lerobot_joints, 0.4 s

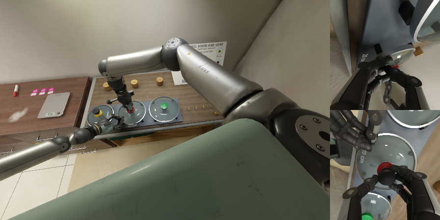R joints 87 -2 -108 65 -72 4 148, 560 43 121, 1 0 -100, 99 17 1, 35, tips 0 -22 144, 23 20 146, 0 31 147, -23 15 145. L joints 68 57 -117 105 4 0 -59, 514 122 80, 41 -71 -58, 89 18 42, 0, tips 0 7 140, 23 7 141, 0 -4 145, -23 7 141. Torso joints 822. Base. Camera 115 -24 735, 47 -20 -86, -38 -92 0
{"right_j1.pos": 87.1, "right_j2.pos": -2.4, "right_j3.pos": -107.7, "right_j4.pos": 64.6, "right_j5.pos": -72.5, "right_j6.pos": 4.4, "right_j7.pos": 148.5, "right_grip.pos": 28, "right_thumb_x.pos": 0.0, "right_thumb_y.pos": -22.4, "right_thumb_z.pos": 144.1, "right_index_x.pos": 23.0, "right_index_y.pos": 20.5, "right_index_z.pos": 145.7, "right_middle_x.pos": 0.0, "right_middle_y.pos": 30.6, "right_middle_z.pos": 147.0, "right_ring_x.pos": -23.0, "right_ring_y.pos": 14.5, "right_ring_z.pos": 144.9, "left_j1.pos": 68.2, "left_j2.pos": 57.1, "left_j3.pos": -117.3, "left_j4.pos": 105.4, "left_j5.pos": 3.8, "left_j6.pos": 0.2, "left_j7.pos": -58.7, "left_grip.pos": 0, "left_thumb_x.pos": 0.0, "left_thumb_y.pos": 7.3, "left_thumb_z.pos": 140.1, "left_index_x.pos": 23.0, "left_index_y.pos": 7.1, "left_index_z.pos": 141.2, "left_middle_x.pos": 0.0, "left_middle_y.pos": -4.0, "left_middle_z.pos": 144.8, "left_ring_x.pos": -23.0, "left_ring_y.pos": 7.1, "left_ring_z.pos": 141.1, "t1.pos": 821.9, "forward.pos": 0.0, "left.pos": 0.0, "turn_left.pos": 0.0}

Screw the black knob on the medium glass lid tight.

{"right_j1.pos": 87.1, "right_j2.pos": -2.6, "right_j3.pos": -107.9, "right_j4.pos": 64.2, "right_j5.pos": -72.4, "right_j6.pos": 4.6, "right_j7.pos": 147.7, "right_grip.pos": 29, "right_thumb_x.pos": 0.0, "right_thumb_y.pos": -23.6, "right_thumb_z.pos": 144.2, "right_index_x.pos": 23.0, "right_index_y.pos": 21.6, "right_index_z.pos": 145.7, "right_middle_x.pos": 0.0, "right_middle_y.pos": 31.7, "right_middle_z.pos": 147.0, "right_ring_x.pos": -23.0, "right_ring_y.pos": 15.5, "right_ring_z.pos": 144.9, "left_j1.pos": 67.8, "left_j2.pos": 56.6, "left_j3.pos": -117.3, "left_j4.pos": 104.8, "left_j5.pos": 3.9, "left_j6.pos": 0.3, "left_j7.pos": -58.6, "left_grip.pos": 4, "left_thumb_x.pos": 0.0, "left_thumb_y.pos": 15.9, "left_thumb_z.pos": 142.4, "left_index_x.pos": 23.0, "left_index_y.pos": -2.1, "left_index_z.pos": 145.3, "left_middle_x.pos": 0.0, "left_middle_y.pos": -6.4, "left_middle_z.pos": 146.9, "left_ring_x.pos": -23.0, "left_ring_y.pos": -1.6, "left_ring_z.pos": 145.6, "t1.pos": 821.7, "forward.pos": 0.1, "left.pos": 0.1, "turn_left.pos": 0.0}
